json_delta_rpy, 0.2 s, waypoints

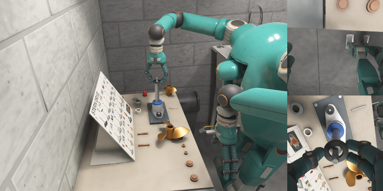R 442 -157 997, 1 0 -100, -97 24 -1, 32, tips 0 -25 145, 12 24 146, -12 25 147. L 276 307 907, 0 0 -100, 0 -100 0, 126, tips 0 75 145, 12 -74 147, -12 -74 147. Base. Camera 535 842 1453, -2 -88 -47, -100 5 -5

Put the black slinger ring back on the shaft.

{"right": {"position": {"x": 0.1, "y": -0.7, "z": -3.7}, "grip": 0.14, "thumb": {"thumb_x": 0.0, "thumb_y": 11.9, "thumb_z": -3.1}, "index": {"index_x": 0.0, "index_y": -8.3, "index_z": -2.1}, "middle": {"middle_x": 0.0, "middle_y": -9.5, "middle_z": -2.3}}, "left": {"position": {"x": 0.0, "y": 0.0, "z": 0.1}}, "base": {"forward": -0.1, "left": 0.2, "turn_left": 0.0}}
